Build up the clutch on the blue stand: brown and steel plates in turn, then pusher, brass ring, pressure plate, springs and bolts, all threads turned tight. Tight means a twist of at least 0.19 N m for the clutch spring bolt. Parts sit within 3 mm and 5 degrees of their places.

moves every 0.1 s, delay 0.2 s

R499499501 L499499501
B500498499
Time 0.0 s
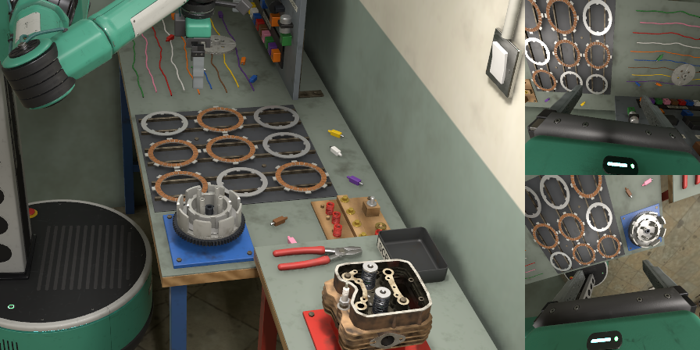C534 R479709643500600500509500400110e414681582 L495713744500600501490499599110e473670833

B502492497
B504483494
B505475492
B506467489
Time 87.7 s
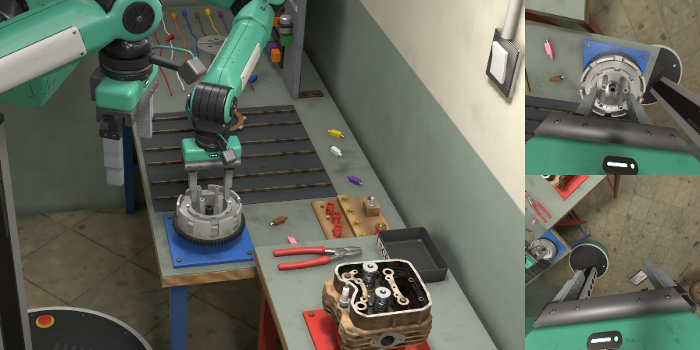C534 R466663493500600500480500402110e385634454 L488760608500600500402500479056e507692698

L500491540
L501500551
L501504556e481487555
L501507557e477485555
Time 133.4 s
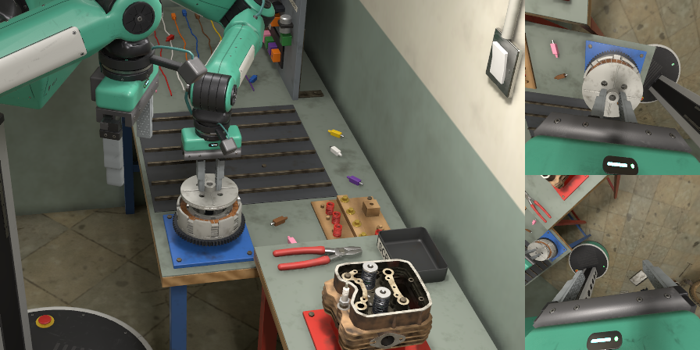C534 R466663493500600500480500402110e385634454 L488756608500600501402500479023e502701699

hold
hold
L499502501
L499505501
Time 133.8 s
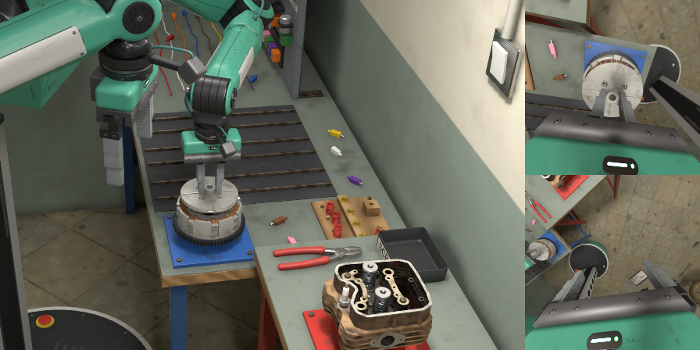C534 R466663493500600500480500402110e385634454 L488757608500600501402500479023e501702699

L499507501
L499507501
L499506501
L499506501
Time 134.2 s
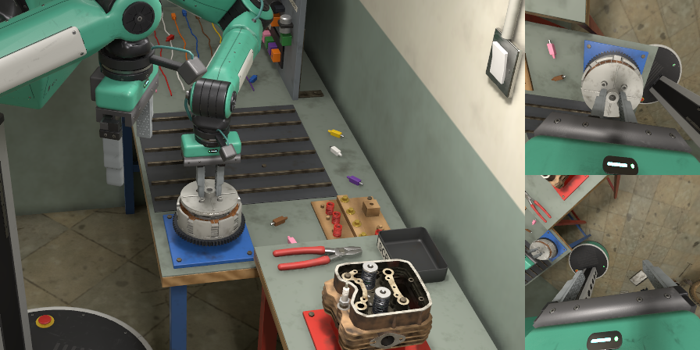C534 R466663493500600500480500402110e385634454 L488759608500600501402500479023e501702699

L499504501
L499503501500500500510
L499501501500500500509
hold
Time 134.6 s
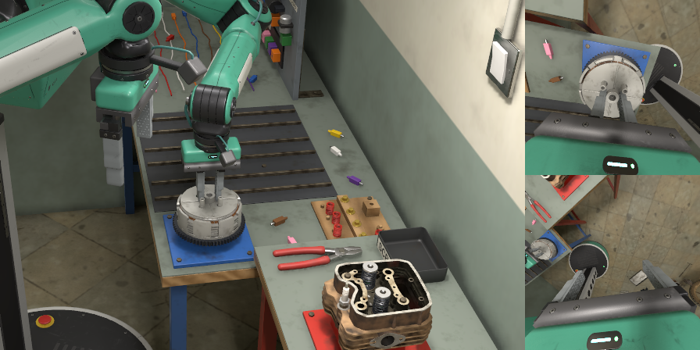C534 R466663493500600500480500402110e385634454 L488762608500600501402500479023e500704699

hold
L500499502
hold
hold
hold
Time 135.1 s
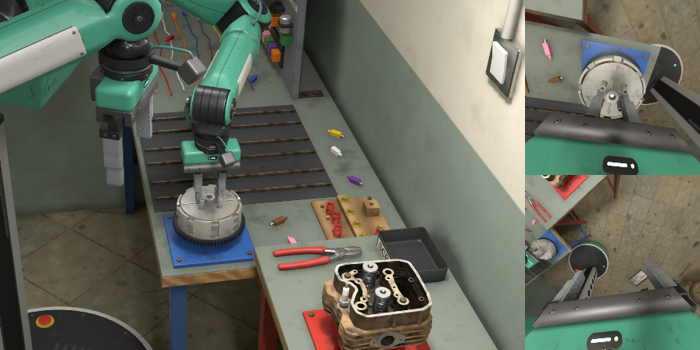C534 R466663493500600500480500402110e385634454 L488763608500600501402500479032e500704699

L499491501
L500482501
L505476502
L513476504500500500496
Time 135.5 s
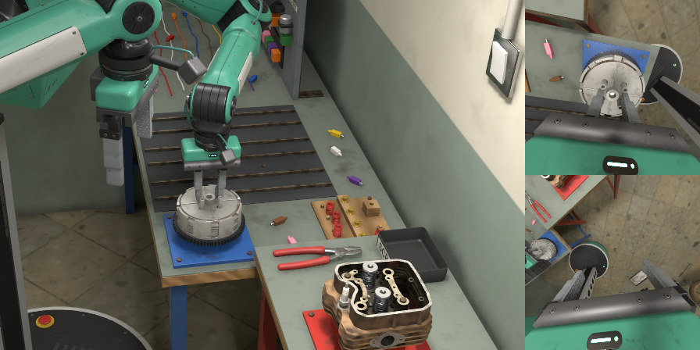C534 R466663493500600500480500402110e385634454 L488760608500600501402500479032e500703700

L529484508500501500500
L543495511500502500500
L550504514500503500500
L552509514499503500500
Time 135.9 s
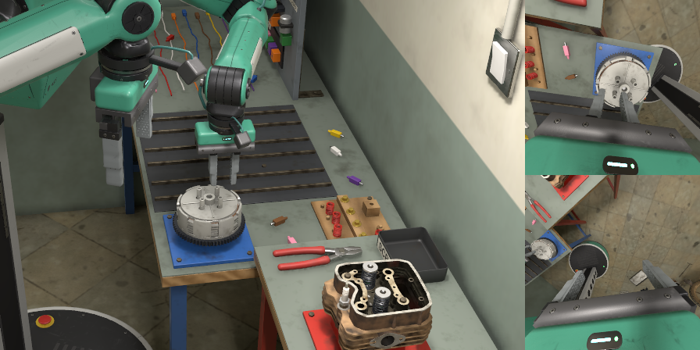C534 R466663493500600500480500402110e385634454 L497752610500600501402500480028e503698702

L552513514500503500500
L551515513
L551515513500502499500
L551515513499503499500
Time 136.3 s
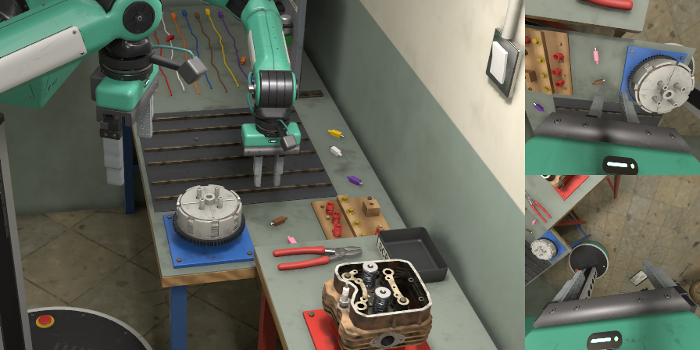C534 R466663493500600500480500402110e385634454 L519757616499600501401499485028e504693707

L552515514499503499500
L551515514500502499500
L546515512500502499500
L537514509
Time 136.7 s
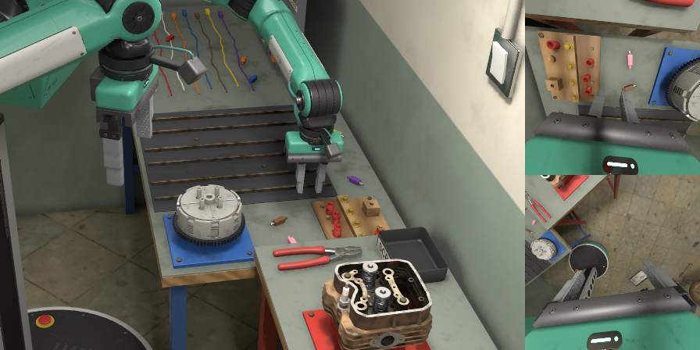C534 R466663493500600500480500402110e385635454 L541764622499600501401499488028e505692706

L521515506
L508515503500501499500
L500511501
L499505501
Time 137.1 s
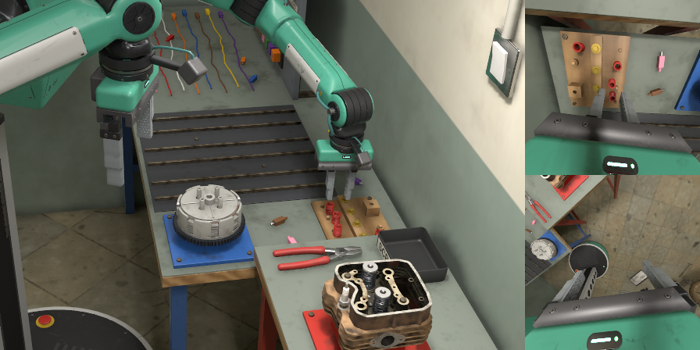C534 R466663493500600500480500402110e385635454 L555771626499600501401499490028e506692701

L499502501
hold
hold
hold
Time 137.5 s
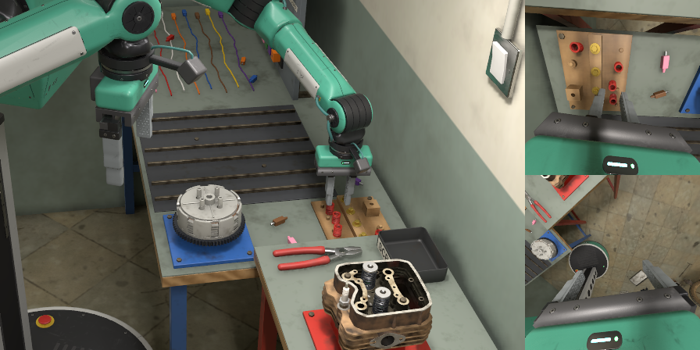C534 R466663493500600500480500402110e385635454 L555774626500600501400500491028e506694700

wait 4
L500504500499500500500
L500509499
L499512500499500500500
L499512500
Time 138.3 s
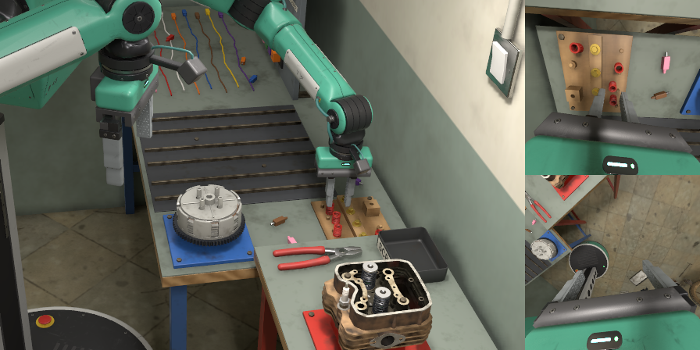C534 R466663493500600500480500402110e385635454 L555775626500600500400500490028e505694700

L499513501
L499512501
L500508501
L500503501
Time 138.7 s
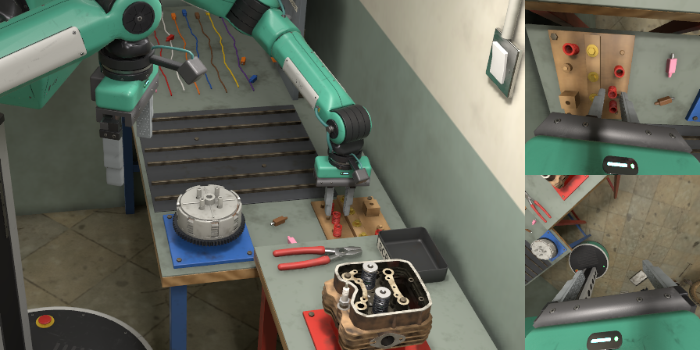C534 R466663493500600500480500402110e385635454 L555781625500600500400500491028e505697698

hold
L499499501500500500484
L499499501
hold
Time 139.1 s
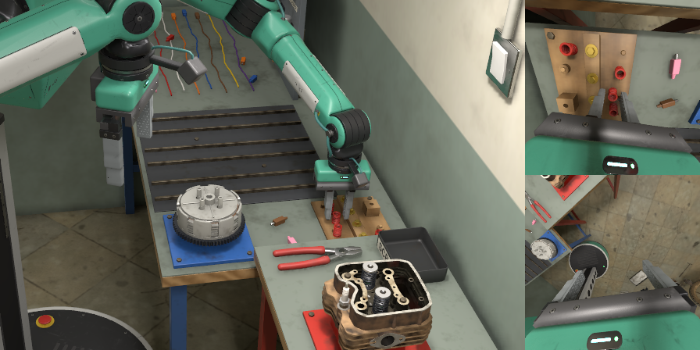C534 R466663493500600500480500402110e385635454 L555782625500600500400500490028e504698698

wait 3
L499495501
L499490501
L500485501
L498481501
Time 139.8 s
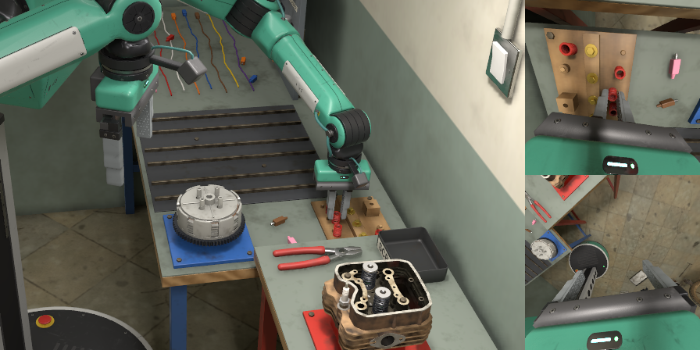C534 R466663493500600500480500402110e385635454 L555782625500600500400500490017e504697698

L489478498
L479478495
L465477491
L455476488
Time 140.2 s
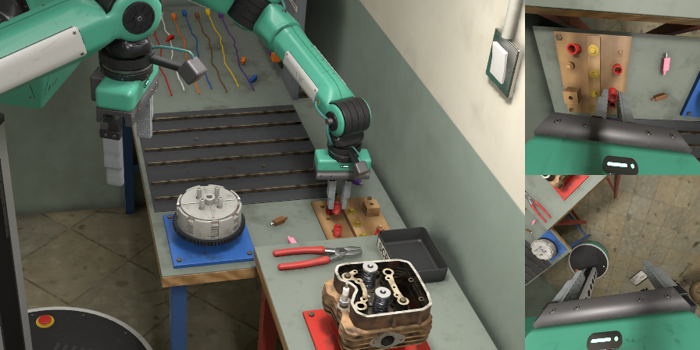C534 R466663493500600500480500402110e385635454 L554774625500600500400500490017e505694700

L450477486
L449477486
L449477486
L449477486
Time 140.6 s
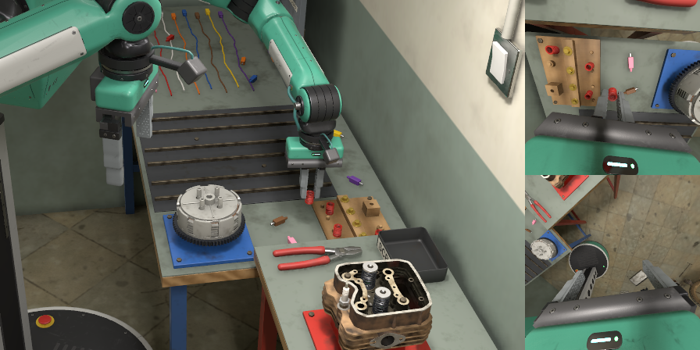C534 R466663493500600500480500402110e385635454 L537765619500600500400500490017e504693705

L449477486
L448479486
L448484486
L447488486
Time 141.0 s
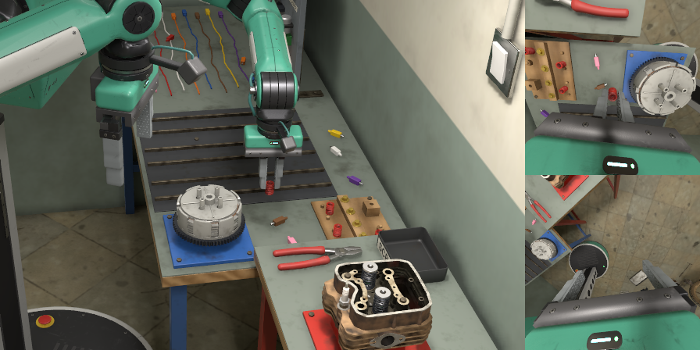C534 R466663493500600500480500402110e385635454 L515755612500600500400500490017e505693705

L449492486
L454496487
L468501491
L483504496
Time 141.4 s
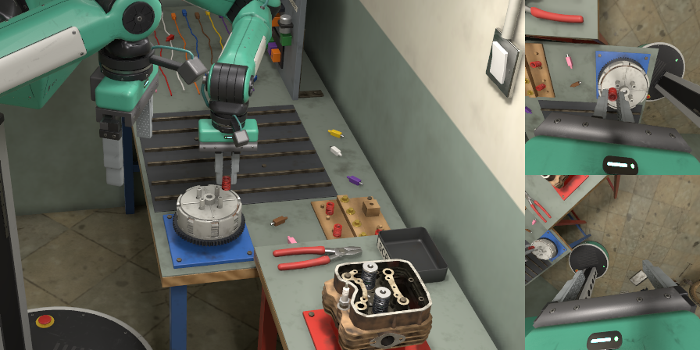C534 R466663493500600500480500402110e385634454 L493749605500600500400500490017e505697697

L493505500
L498504501
hold
hold
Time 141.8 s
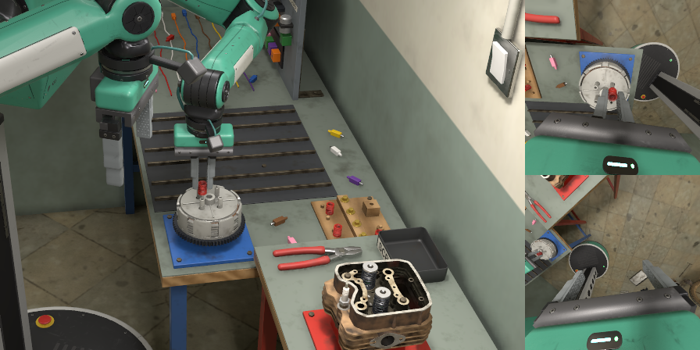C534 R466663493500600500480500402110e385634454 L484751602500600500400500490017e504700693

hold
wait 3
L500501501
L500504502
L499505502
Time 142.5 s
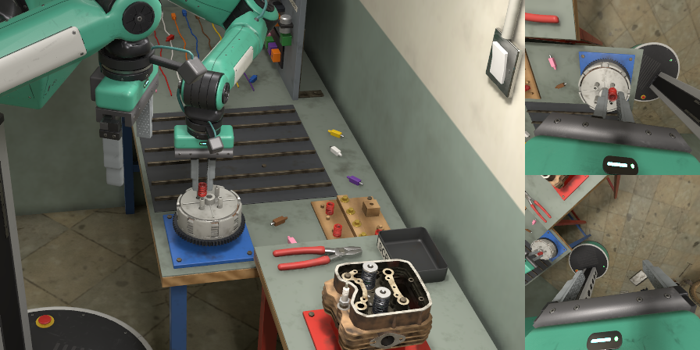C534 R466663493500600500480500402110e385634454 L484751602500600500400500490017e504700693

L499505501
L499506501
L499505501
L499503501
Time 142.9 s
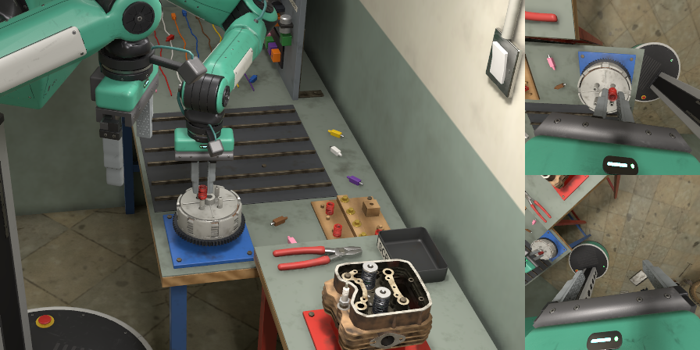C534 R466663493500600500480500402110e385634454 L485753602500600500400500490017e503701693

hold
hold
hold
L499503501
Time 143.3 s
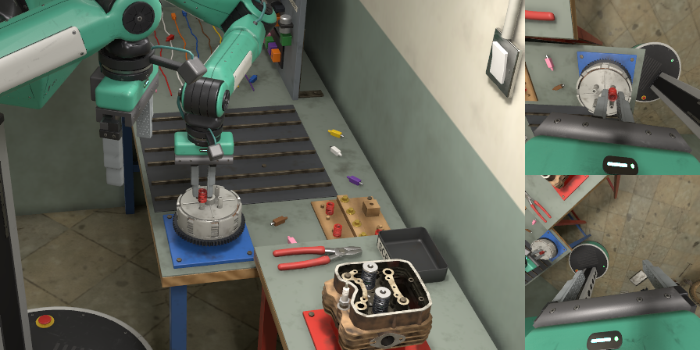C534 R466663493500600500480500402110e385634454 L484755602500600500400500490017e503702693

L499507501
L499509501
L500508501
L500506501
L499503501500500500510
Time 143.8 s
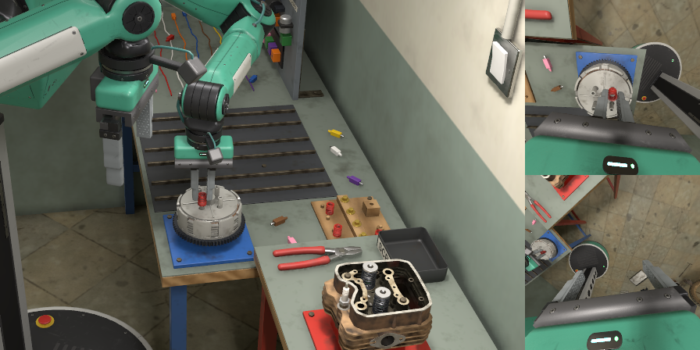C534 R466663493500600500480500402110e385634454 L484758602500600500400500490017e502703694

L499501501500500500508
hold
hold
hold
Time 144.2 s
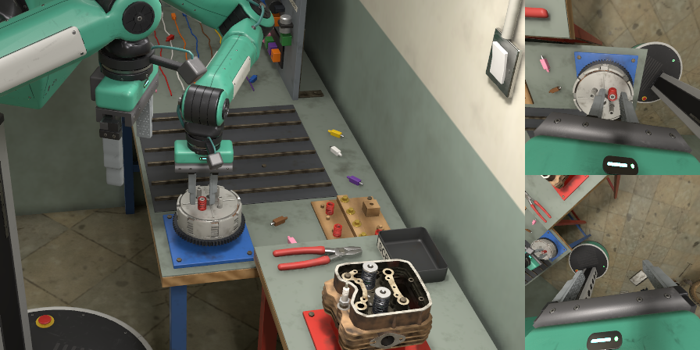C534 R466663493500600500480500402110e385634454 L484760602500600500400500490026e502704693

hold
L500492502
L504485502500500500503
L515486503
L528491505
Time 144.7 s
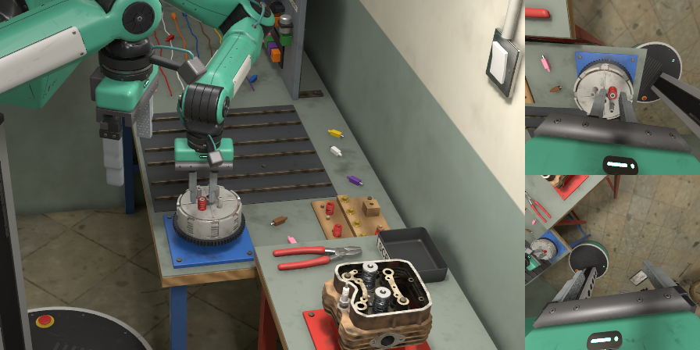C534 R466663493500600500480500402110e385634454 L485758603500600500400500490026e502703694

L541496508
L549499509
L551504509
L552508509
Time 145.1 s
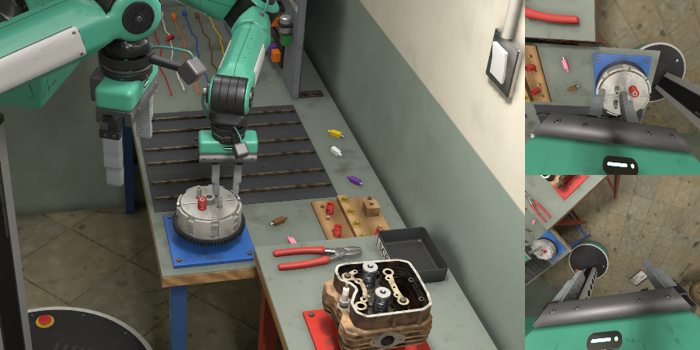C534 R466663493500600500480500402110e385634454 L498755605499600500400499490028e504698697

L551511508
L551512508
L550513509
L550513508
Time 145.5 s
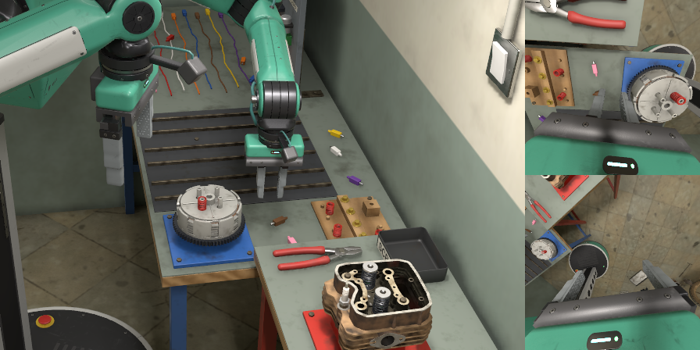C534 R466663493500600500480500402110e385634454 L521759609499600500400499490028e506694700

L550513508
L549513508
L543513508
L534512506
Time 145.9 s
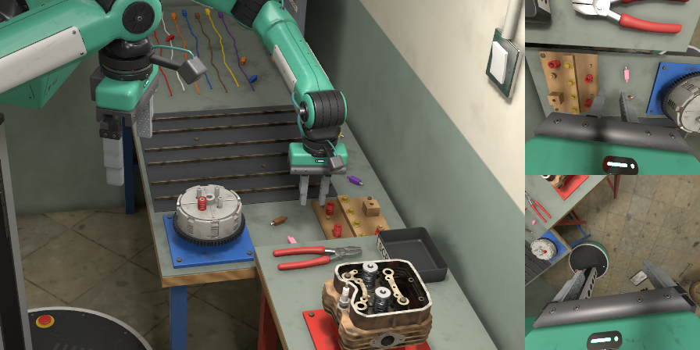C534 R466663493500600500480500402110e385635454 L543765612499600500400499490028e507693697

L520513504
L507513502
L500510501
L499505501
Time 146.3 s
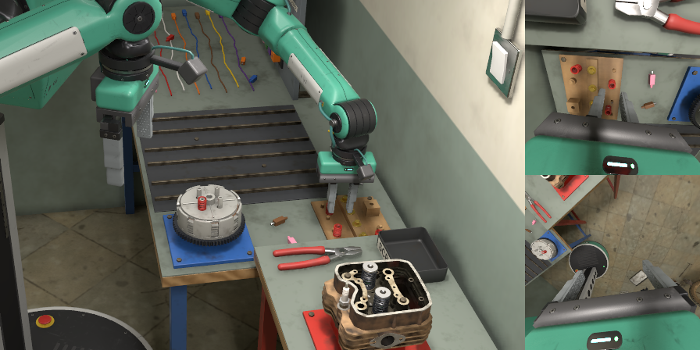C534 R466663493500600500480500402110e385635454 L555771614499600500400499490028e508693692

hold
hold
hold
hold
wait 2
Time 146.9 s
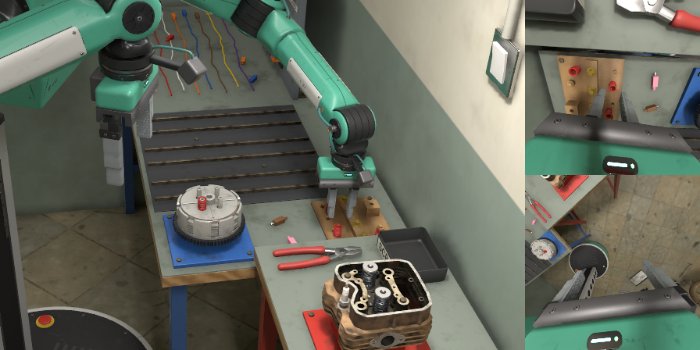C534 R466663493500600500480500402110e385635454 L555773614499600500400499490028e508694691

L499500501
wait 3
L499504501499500499500
L499510501
L499513501
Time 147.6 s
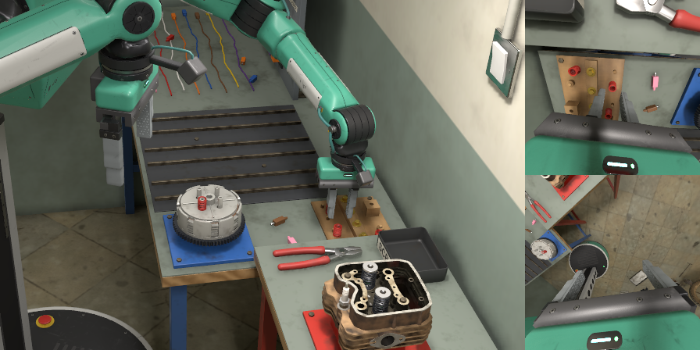C534 R466663493500600500480500402110e385635454 L555774614500600500400500490028e507695691

L500512501
L500512501
L499511501
L499508501
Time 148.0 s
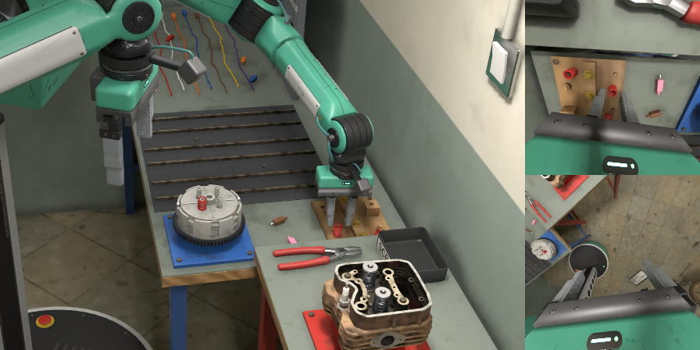C534 R466663493500600500480500402110e385635454 L555779614500600499400500490028e506697690

L499504501
hold
hold
L500498501500500500484
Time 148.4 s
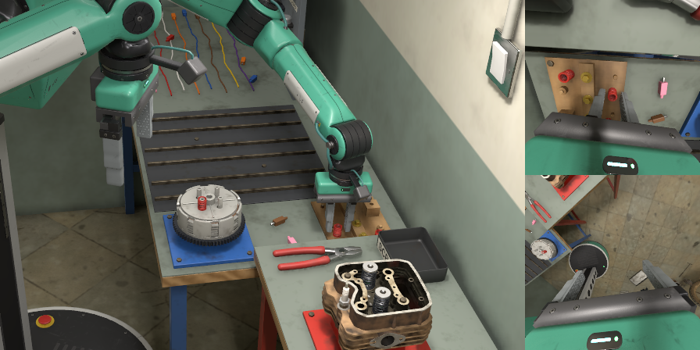C534 R466663493500600500480500402110e385635454 L555782614500600500400500490028e506698688

hold
L499499501
hold
hold
hold
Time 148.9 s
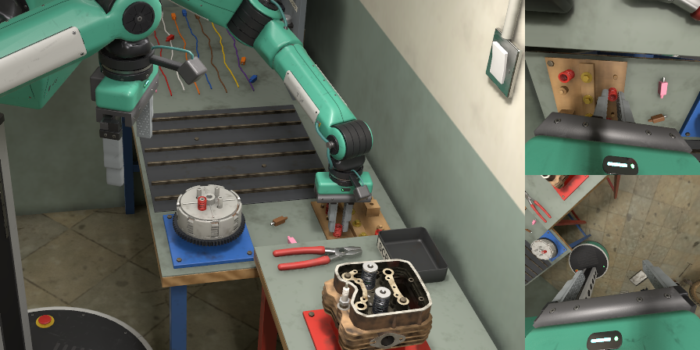C534 R466663493500600500480500402110e385635454 L555782614500600500400500491017e506698688

L500495501
L500490501
L499485501
L497481501
L489479501
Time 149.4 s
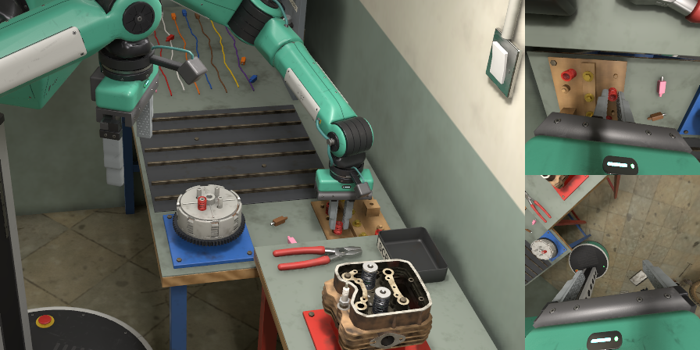C534 R466663493500600500480500402110e385635454 L555780614500600500400500491017e506698689

L479477501
L465477501
L454477500
L448477500
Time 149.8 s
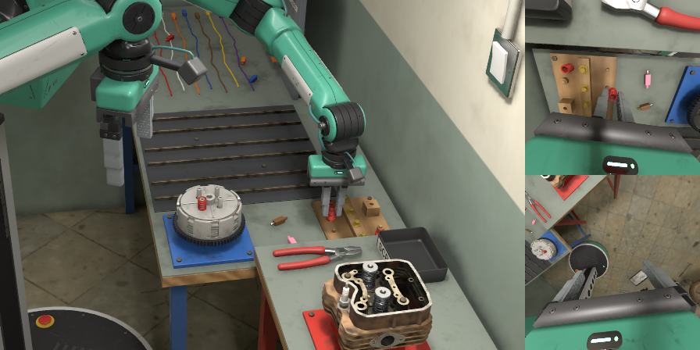C534 R466663493500600500480500402110e385635454 L549771614501600499400501490017e507695694

L448477500
L448477500
L448477500
L448479500
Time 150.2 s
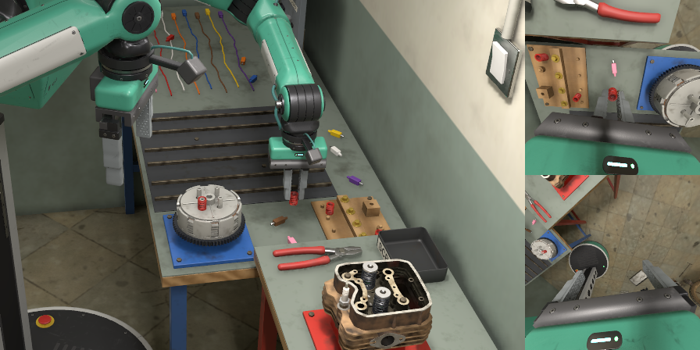C534 R466663493500600500480500402110e385635454 L528761613501600499400501490017e505693702

L447480500
L446484500
L445489500
L447494500
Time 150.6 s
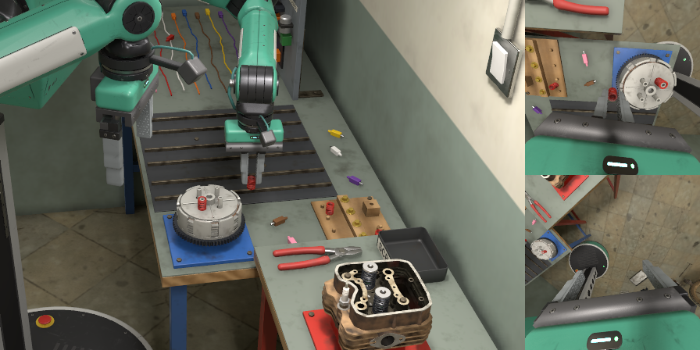C534 R466663493500600500480500402110e385635454 L506752612501600499400501490017e504693705

L454497500
L468501500
L483504500
L493505501
